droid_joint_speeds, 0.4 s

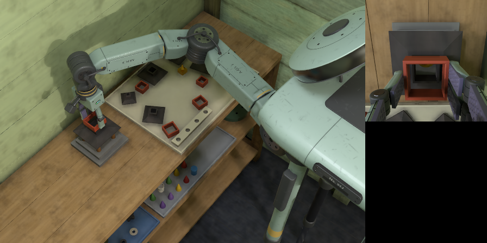R joints 9 102 -88 79 -79 94 -25, 732 306 893, 0 0 -100, 100 9 0, 51. Torso joints 613. Base. Camera -179 793 2247, 42 -41 -81, -70 -71 -1

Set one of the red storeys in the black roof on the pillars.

[0.01, -0.05, -0.04, 0.03, -0.04, -0.05, 0.01, 0.65, 0.000, 0.000, 0.000, 0.000]
